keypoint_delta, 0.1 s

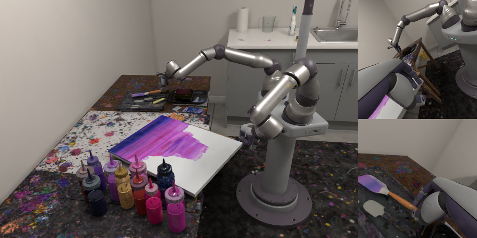R -164 809 1771, -24 97 2, -23 -7 97, 7, tips 17 39 136, 23 63 137, 6 61 137, -11 28 71. L 276 771 1041, -6 98 19, 30 20 -93, 27, tips 17 -27 137, 24 -72 138, 5 -70 138, -11 -31 88. Camera 845, -3 51 86, 100 6 0

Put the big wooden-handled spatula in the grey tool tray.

R496511499497499507501500494t499528488i499486494m500485491r500500500 L500514500497498508502502492t500496500i500505500m500506500r500500500
